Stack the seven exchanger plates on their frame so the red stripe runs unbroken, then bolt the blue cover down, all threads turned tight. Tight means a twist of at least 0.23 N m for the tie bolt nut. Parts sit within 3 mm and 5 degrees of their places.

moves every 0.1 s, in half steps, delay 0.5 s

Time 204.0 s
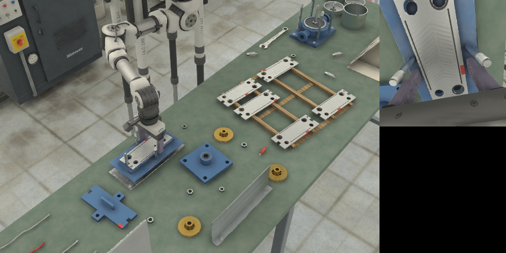C545 R459806531500600500426500567081e423746613

R500460500
R500432500
R506414501500498500505
R535420511500484500500
R568438522500468500500
R599470530500452500500
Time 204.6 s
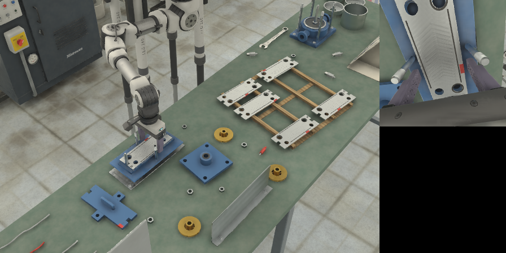C545 R459803531500600500426500567081e423745613

R616496537502444500500e522506477
R624510540502440500500e526512471
R624512540500440498500
R624512540500438498500
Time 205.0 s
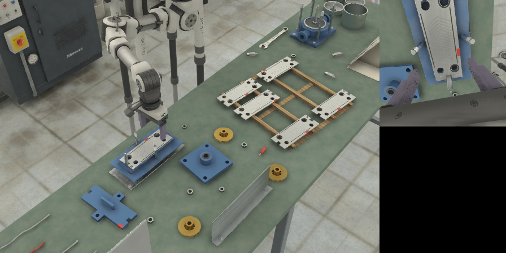C545 R462789532500600500423500564085e424737614

R624512540502438500500
R626514540502440500500
R626514540500440498500
R624512540500440498500
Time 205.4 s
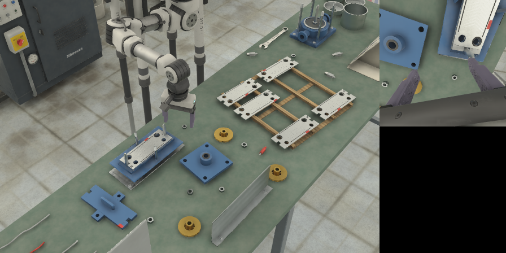C545 R488787541499600500403499525086e429737609

R622512540500440500500
R623514542500440500500
R625516542502440500500
R624514540502440500500
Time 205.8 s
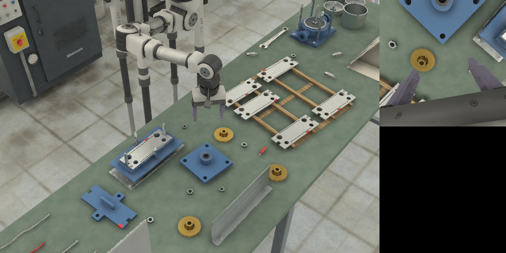C545 R511789548499600500401499486086e439738601

R624514540500440500500
R623512542500440498500
R623512542500440498500e607520483
R623514542500440500500
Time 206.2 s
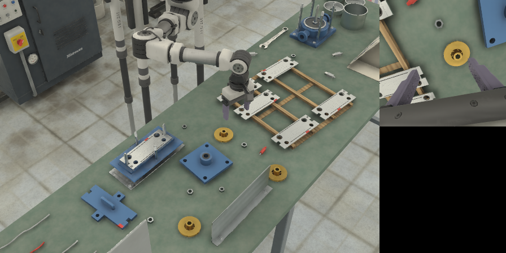C545 R540792558500600500420500440086e455739592

R623516542500440500500
R623514542500440500500
R622512540500440500500
R622514540500440500500
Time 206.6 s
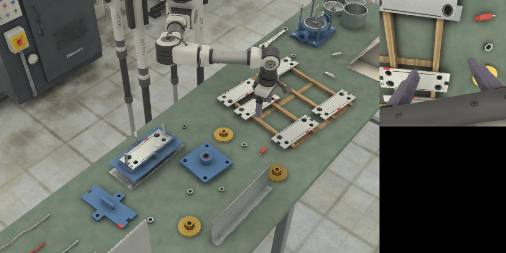C545 R563794565500600500449500414086e476742586

R621514542500440500500
R623514542500438500500
R622514540500440498500
R606522535500446498500
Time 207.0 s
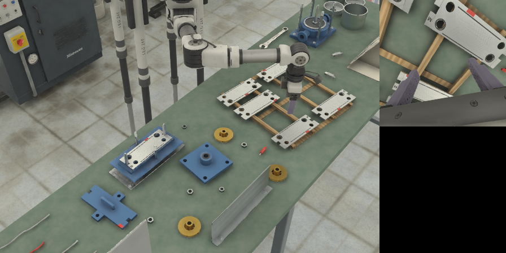C545 R593798575499600500497500400086e501745585

R587532529500454500500
R554536516498472500500
R525534506
R506520499
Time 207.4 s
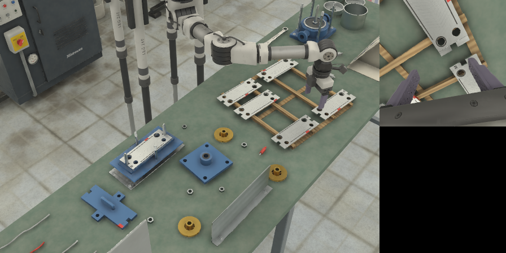C545 R619800584499600500540501409086e527748593

R502506498500500498500
R500500500
hold
R500502500
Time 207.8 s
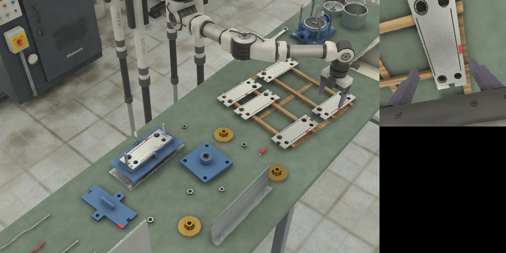C545 R634806589499600500563501423086e546752605

R502514498
R505526497502500498500
R504532499
R502528498502500498460
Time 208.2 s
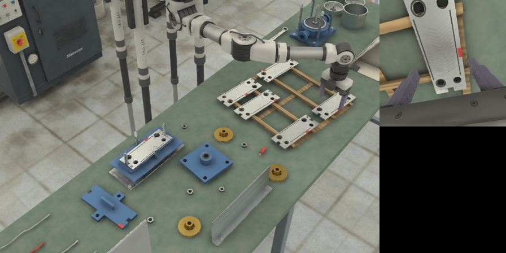C545 R635809589500600500564500423086e546753605

R500518500500500500460
R500508500500500500460
hold
R500500500500500500460
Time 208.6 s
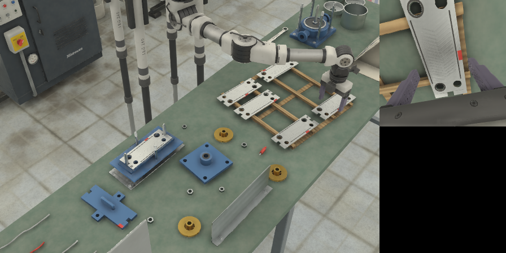C545 R635812588501600501564500423086e547755605

R500500500500500500460
R500500500500500500490
R500500500500500500490
R500500500500500500490
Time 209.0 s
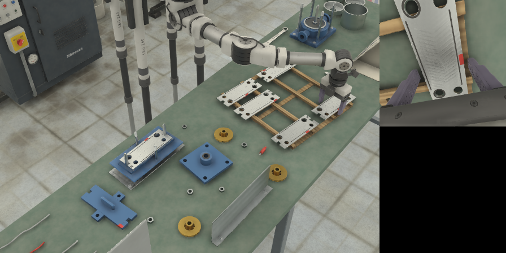C545 R636815588501600501564500423085e547757605

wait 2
R500480500
R498458498500502500500
R485434494500508500500
R465426489500518500500
R427442475500536500500
R394466463500552500500
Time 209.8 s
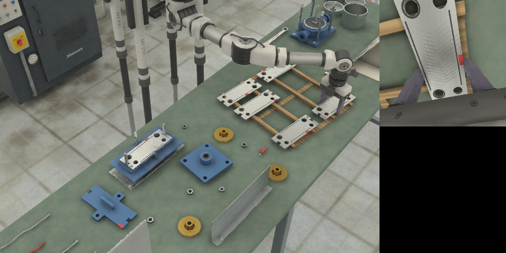C545 R636815588501600501564500423069e547757605

R375480456500560500500
R371482457500562500500
R370482459500564500500e369490457
R370482459502564500500
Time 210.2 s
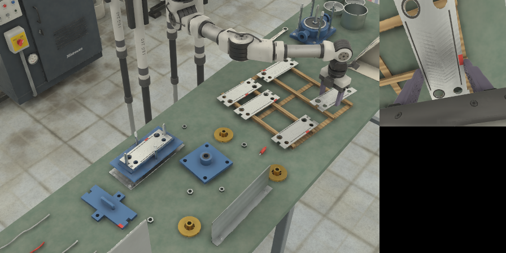C545 R631802587501600501556500417069e543751603

R371484457502562500500
R373482458500562500500
R373482458500562500500
R371482457502562500500
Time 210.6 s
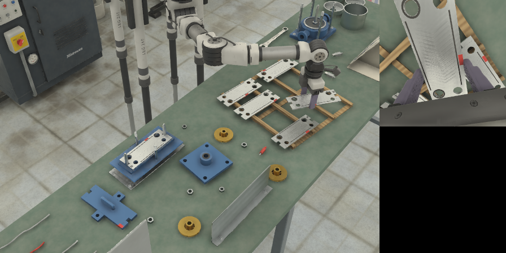C545 R605798578501600499516499401069e518746590

R371482457502562500500
R373480458500562500500
R373480458500562502500
R371482457500562502500
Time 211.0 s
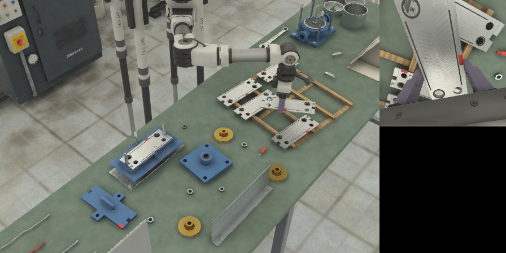C545 R581795571501600499477500403069e492744585

R372482460500562500500
R372482460500562500500e413494540
R372484460500562500500
R372490460500562502500
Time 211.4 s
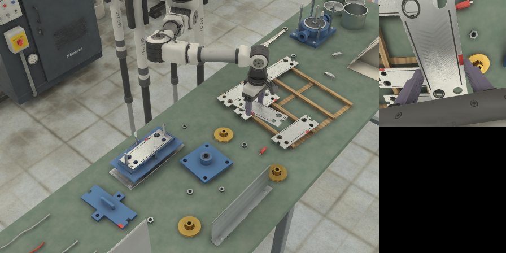C545 R551790561501600500432501427069e468740588

R373492458500562502500
R371494457500560500500
R370496459500560500500
R372498462500562500500
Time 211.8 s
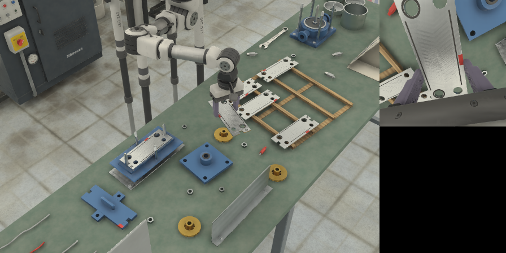C545 R524786553501600500407501464069e448738596

R372496460500562502500
R374498460500562502500
R388502466500558502500
R407508473500550502500
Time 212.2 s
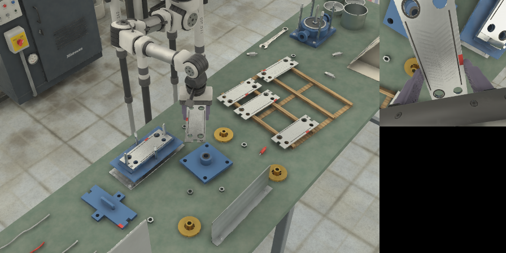C545 R497785544501600500400501509069e434736605

R440518481500530500500
R467526489500512500500
R487520494
hold
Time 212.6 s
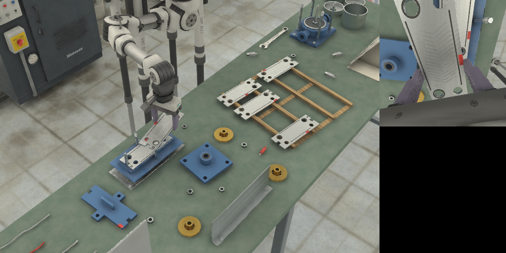C545 R470785535500600500415500552069e426736612

hold
hold
hold
R504512499498498500500
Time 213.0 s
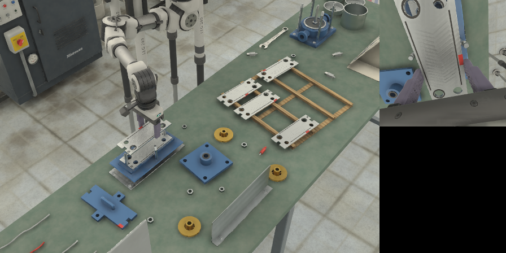C545 R459789532500600501426500567069e424737614

R505528497
R502542498
R502548498
R500548500
R500542500
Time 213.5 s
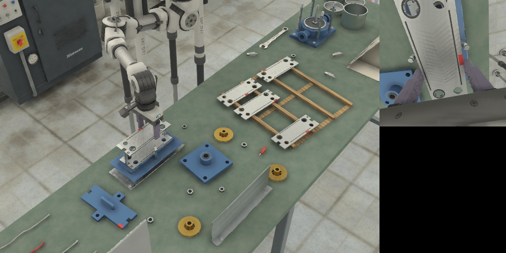C545 R459789532500600500426500567069e424738614

R500532500
R500522500500500500512
R500512500
hold
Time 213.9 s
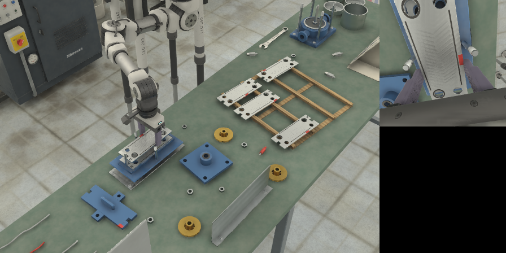C545 R459798531500600500425500567069e423741613

hold
hold
hold
hold
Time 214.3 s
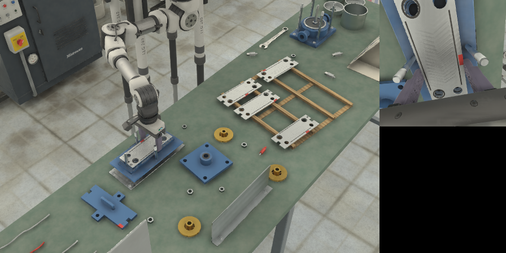C545 R459804531501600500426501567069e423745613

hold
hold
R500482500
R500460500
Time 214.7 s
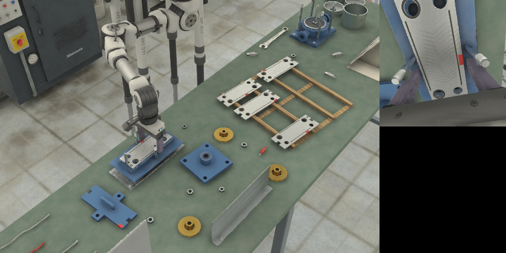C545 R459805531501600500426501567081e422745613

R500432500
R505416505500496500505
R527424524502474498500e501472510
R550446548502446500500
R571476569502422500500
R587498583500408500500
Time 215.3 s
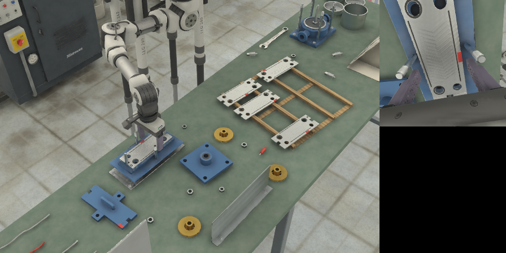C545 R459802531501600500426501567081e423743613

R594512590502402498500
R596514593502400498500
R594518590502402500500
R594520590500402500500e506526485
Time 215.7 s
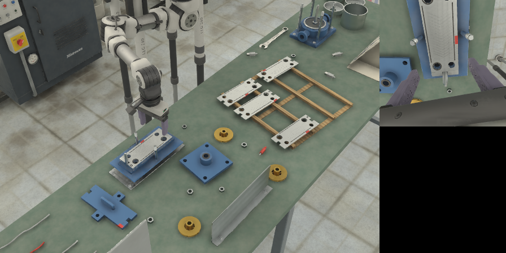C545 R465786536501600500414500551086e423737615

R594524590502402498500
R594526590502402498500
R594526590502402500500
R596526591502402500500
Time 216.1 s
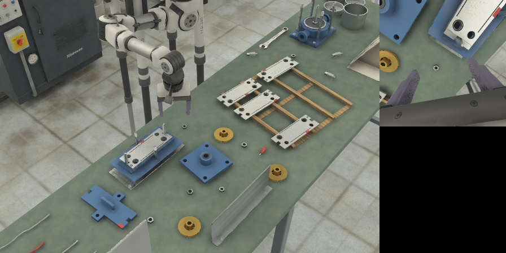C545 R481787552500600500400500493086e421738618

R596526591502402498500
R594526590502402498500
R594526590500404500500
R592526588500406500500e585522439
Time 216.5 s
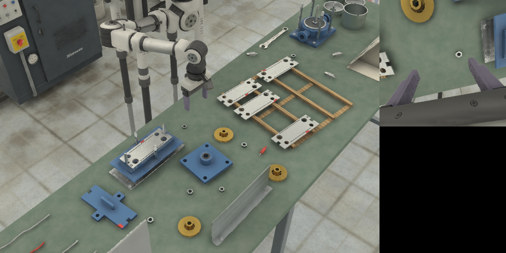C545 R503792574500600500436500423086e423743613

R576532574502416498500e580530451
R557538557502434500500e566528463
R536538533502464500500
R518534517500488500500
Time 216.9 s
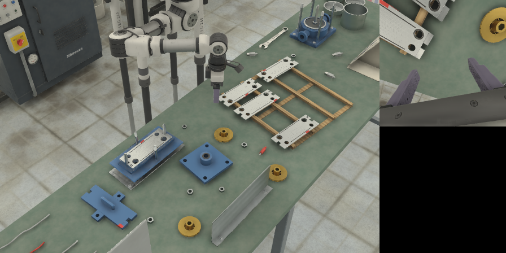C545 R522797593499600500503500400086e434747603

R505522505
R500508502500500498500
hold
hold
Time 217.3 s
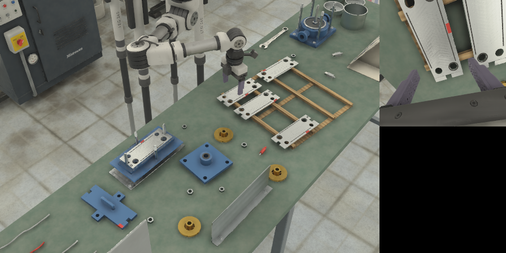C545 R537803607500600500555500417086e451751592

R500508500
R502518500
R502524500502502500500
R500526498
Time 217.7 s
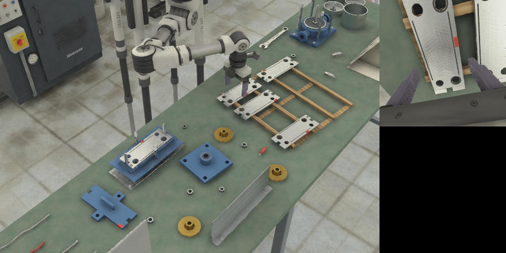C545 R541809610500600500564500423086e453754591

R500524498
R500518500500500500460
R500512500500500500460
R500506500500500500460
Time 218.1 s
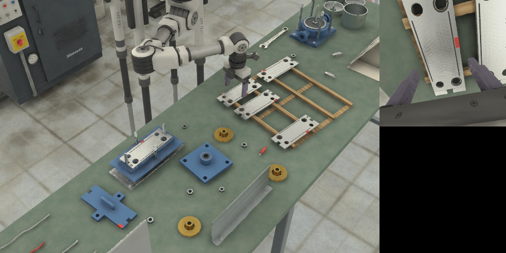C545 R541810611500600500564500423086e453755591

hold
hold
R500500500500500500460
R500500500500500500490
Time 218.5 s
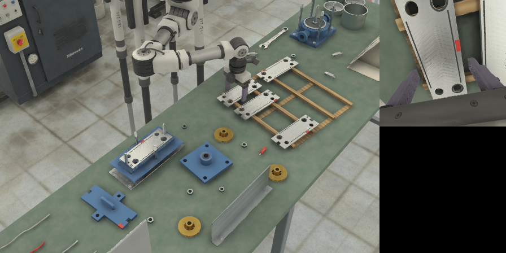C545 R541815610500600501563501423086e453757590

R500500500500500500490
R500500500500500500490
hold
hold
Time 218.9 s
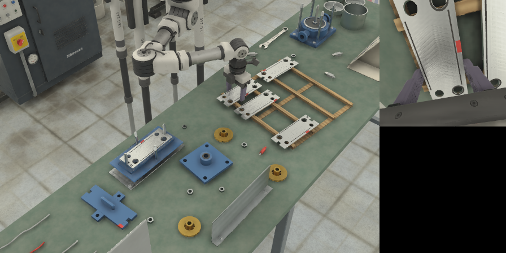C545 R541816610500600501563501423069e453757590

R500480500
R498460500
R493436493500506498500
R484424484500516498500
R461434464500540500500
R441456445500562500500
R431468434500572500500
R429470431500574500500
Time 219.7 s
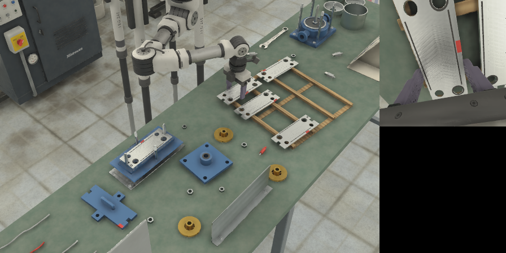C545 R541813610500600501563501423069e453755591

R429470431500574502500e441484544
R427468431500574502500e447486543
R427468431500574500500e453482544
R429468433500574500500
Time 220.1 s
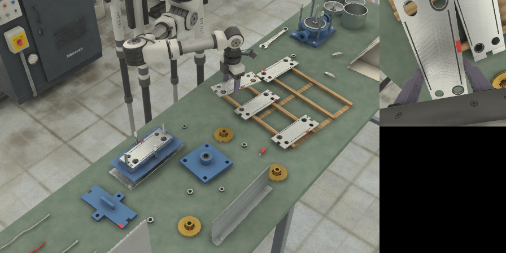C545 R533799603501600501540500408069e444749596

R429472433498574502500
R429478433498574502500
R429484433500574500500
R429486431500572500500
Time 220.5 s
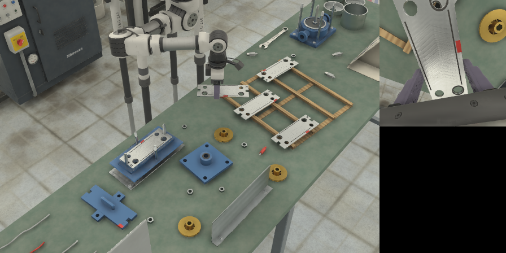C545 R519793589500600501487501401069e431745605

R429490431498572502500
R429494433498574502500
R429498433500574500500
R429500433500574500500
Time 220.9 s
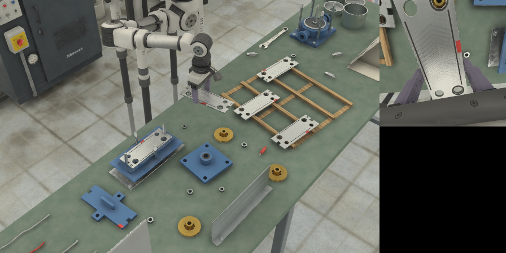C545 R503787575500600500437500422069e423740614

R429502433498574502500
R429500433498574502500
R429500433498572502500
R432500436498572502500
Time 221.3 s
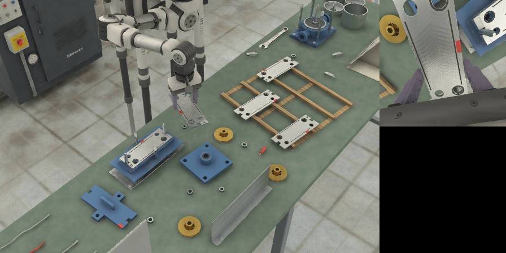C545 R489785560500600500406500466069e421737618

R443504445498566502500
R458508458498556500500
R472518472500532500500
R482524483
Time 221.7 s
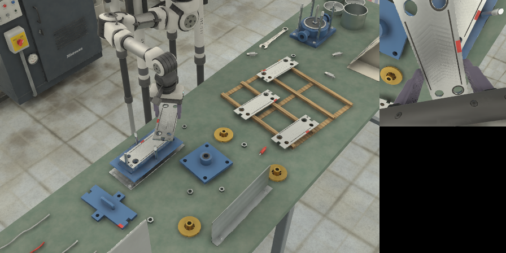C545 R473785546501600500402501520069e421736618

R491518493
hold
R500500500
hold
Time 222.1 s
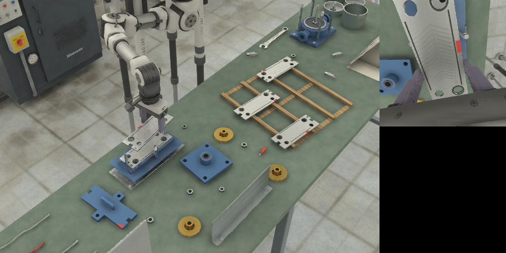C545 R462785535500600500420500560069e423735615

R500502498
R503512496500502500500
R505524495
R505538497500502500500
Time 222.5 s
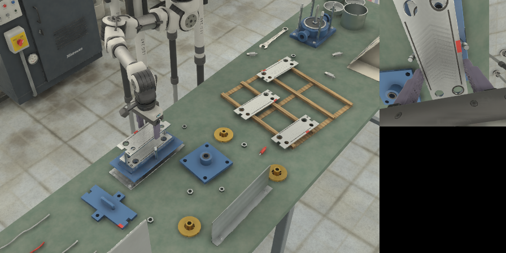C545 R459789532501600500426500567069e424737614

R502544498
R500544500
R500540500
R500530500
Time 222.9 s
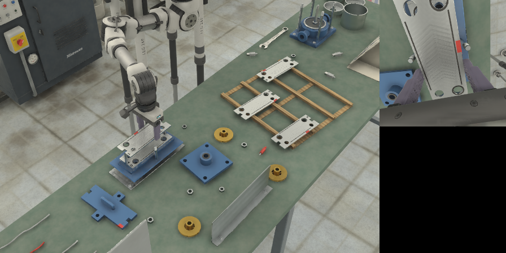C545 R459791531501600500426500567069e424738614

R500520500500500500512
R500510500
R500504500
hold
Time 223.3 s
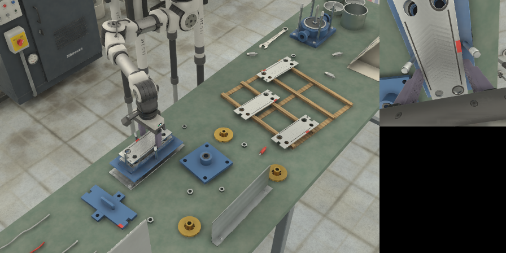C545 R459800531501600500427500568069e424742613

hold
hold
hold
hold
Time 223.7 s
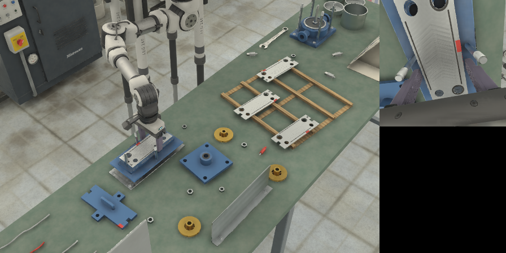C545 R459803531501600500427500568081e423744613

R500482500
R500462500
R502434500
R510420501500500500505
R543430508
R581454516500502500500
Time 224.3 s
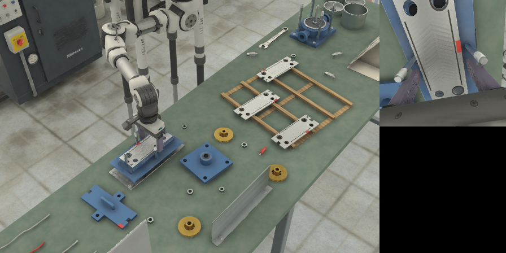C545 R459803531501600500427500568081e423744613

R610482522500504500500e528490476
R622500524
R626512524500504500500
R626512524
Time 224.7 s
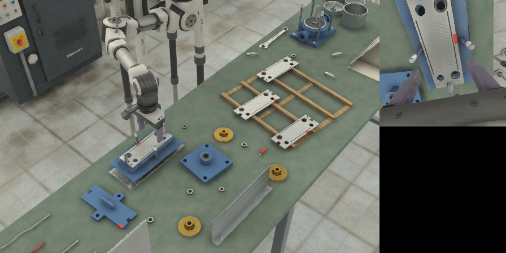C545 R461789531501600500427501568081e424738613

R626512526500504500500
R626514526
R624518526500502500500
R624518524500504498500
